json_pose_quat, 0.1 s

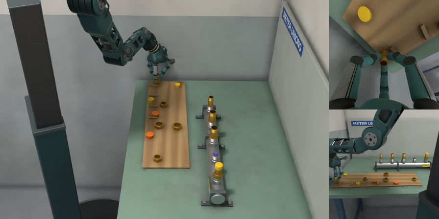R 440 339 873, 2 4 -100, -100 3 -2, 16, tips 0 -16 152, 13 8 152, -14 8 152. Base. Camera -158 -1288 1960, 29 75 -60, 93 -36 0
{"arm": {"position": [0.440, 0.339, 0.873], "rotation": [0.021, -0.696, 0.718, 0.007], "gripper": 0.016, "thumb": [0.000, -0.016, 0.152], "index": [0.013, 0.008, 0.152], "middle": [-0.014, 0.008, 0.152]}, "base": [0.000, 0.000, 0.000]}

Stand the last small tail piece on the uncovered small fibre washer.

{"arm": {"position": [0.439, 0.338, 0.885], "rotation": [0.021, -0.696, 0.718, 0.008], "gripper": 0.001, "thumb": [0.000, -0.009, 0.149], "index": [0.003, 0.002, 0.147], "middle": [-0.006, 0.003, 0.148]}}
